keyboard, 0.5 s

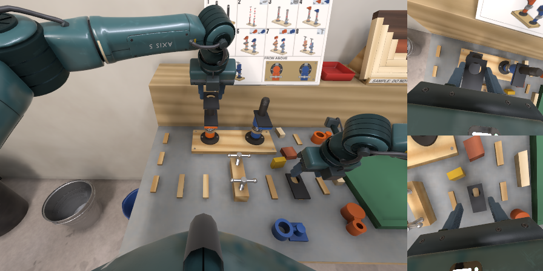R 293 413 275, 1 97 26, 100 -1 -1, 58. L 22 269 458, 0 91 42, 100 0 -1, 45. Base. Head 0 44. Camera 501, 0 69 72, 100 0 0

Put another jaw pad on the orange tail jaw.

R> w1 L> d1 f2 w2 x10
